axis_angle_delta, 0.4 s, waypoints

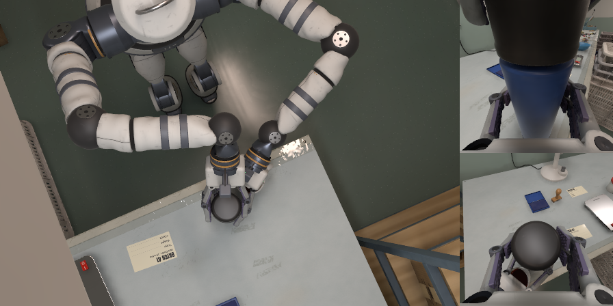R 551 -32 236, 65 -28 -70, -39 -92 0, 70. L 550 -39 130, 54 -79 -28, -83 -56 1, 71. Camera 563 -15 1378, -11 4 -99, 40 92 -1

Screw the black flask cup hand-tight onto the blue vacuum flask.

right position: 0.0 0.0 -0.1; rotation: -0.01 0.00 -1.00 2.0; gripper: 10.8
left position: 0.1 0.1 -0.1; rotation: 0.14 -0.40 0.91 1.7; gripper: 10.4
